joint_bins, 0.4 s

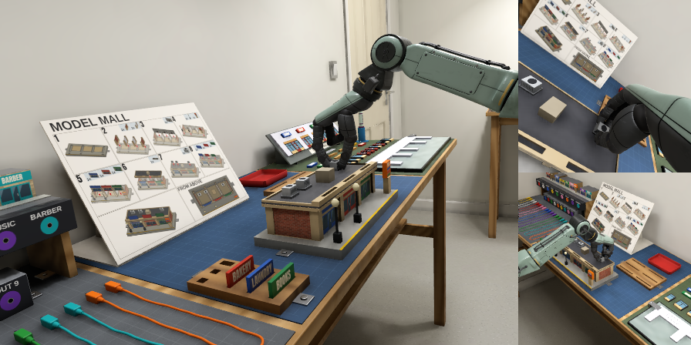R joints 28 6 108 4 -75 -6, 570 -222 101, 4 -1 -100, 93 -37 4, 14, tips 20 38 149, 31 71 150, 8 71 150, -13 51 69. Torso joints 756. Base. Camera 523 670 281, 24 -95 -21, -97 -23 -10

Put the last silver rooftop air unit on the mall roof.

128 128 128 128 128 128 34 128 121 129 128 132 129 128 132 129 128 128 128 128 128 128 128
